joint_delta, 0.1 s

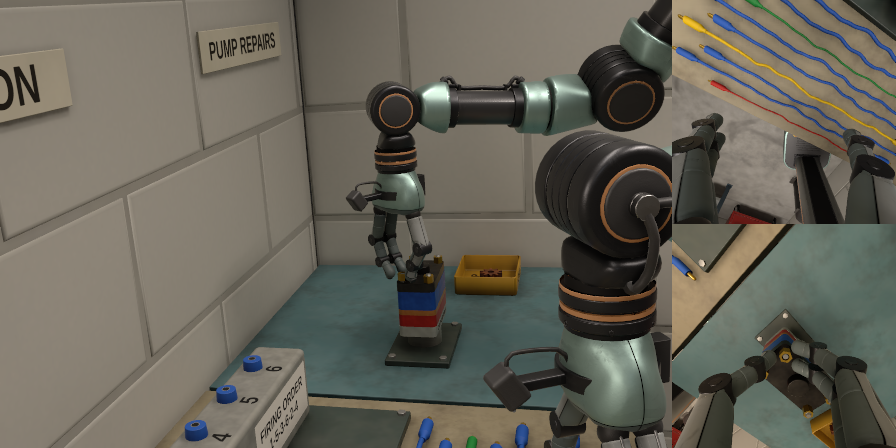R joints 21 22 73 21 -95 59, 520 -404 144, 0 0 -100, 42 -91 0, 16, tips 0 -17 146, 12 16 146, -12 16 147. L joints 24 0 77 0 -101 90, 545 237 163, 0 0 -100, 0 -100 0, 126, tips 0 75 145, 12 -74 147, -12 -74 147. Torso joints 897. Base. Camera 789 687 521, -15 -95 -26, -98 18 -8

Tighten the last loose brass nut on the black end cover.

R500501501500499215499t500500500i500500500m500500500 B500500500
